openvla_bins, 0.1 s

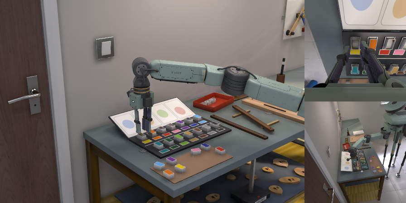R -39 104 1570, 1 94 33, 78 -22 59, 27. Base. Camera 685, -1 -94 -34

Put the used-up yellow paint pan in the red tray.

128 131 130 128 128 128 57 128 128 128
